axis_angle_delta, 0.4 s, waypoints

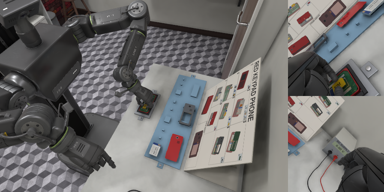R 474 -287 239, 0 0 -100, 100 0 0, 61, tips 13 -11 103, 13 89 104, 5 37 63, -9 34 56, -18 33 50. L 468 62 21, 0 0 -100, -100 3 0, 4, tips 15 -26 90, 15 -49 92, 5 -36 59, -8 -35 52, -18 -33 48. Camera 702 -399 760, -28 55 -78, 93 37 -7

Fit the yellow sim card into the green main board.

right position: 0.0 0.0 0.0; gripper: 6.1; thumb: 0.0 0.0 0.0; index: 0.0 0.0 0.0; middle: 0.0 0.0 0.0; ring: 0.0 0.0 0.0; little: 0.0 0.0 0.0
left position: 0.0 0.0 -0.5; rotation: 0.10 0.13 -0.99 0.5; gripper: 0.2; thumb: 0.1 -0.1 0.0; index: 0.0 0.1 -0.1; middle: 0.0 0.0 0.0; ring: 0.0 0.0 0.0; little: 0.0 0.0 0.0
